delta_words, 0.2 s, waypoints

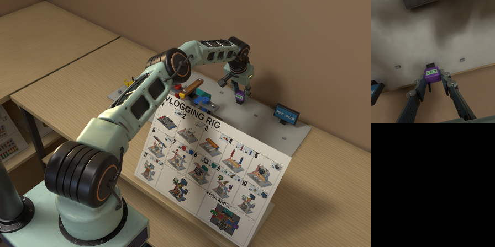R 270 855 1096, 25 91 33, -80 0 60, 37. Base. Camera 912, 3 69 73, 100 -5 0

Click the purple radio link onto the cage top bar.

R up 50 close 36 B500500500
